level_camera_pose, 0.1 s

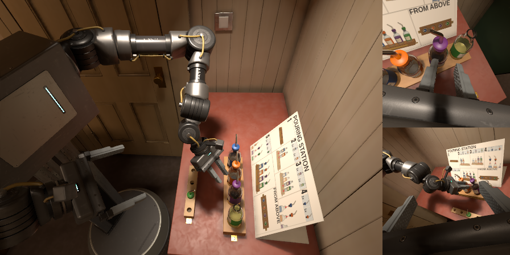R -173 429 231, 73 40 55, 46 31 -83, 110. L 47 734 370, 49 76 -43, -65 0 -76, 29. Base. Camera 944, -6 77 63, 100 8 0
R457607308573540555546531417110 L512683342549576457435500424029 B500500500

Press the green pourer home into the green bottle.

L508687344540576449421500438029
